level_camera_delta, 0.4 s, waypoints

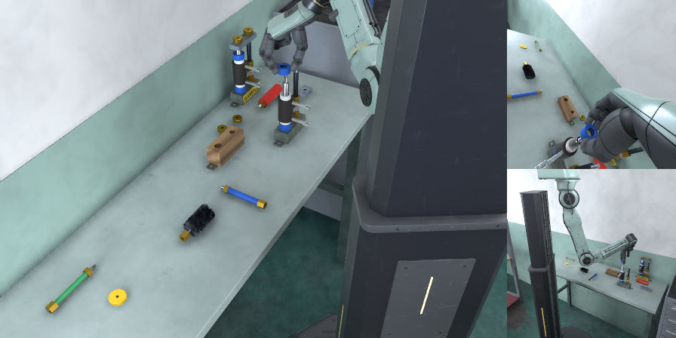R 59 717 1216, 0 100 0, -100 0 3, 27, tips 20 35 148, 30 80 150, 8 82 150, -13 52 67. Base. Camera 952, -2 66 75, 100 3 0

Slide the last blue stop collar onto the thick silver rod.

R506525498500500500486t501514496i499493499m500492498r500500500 B500500500
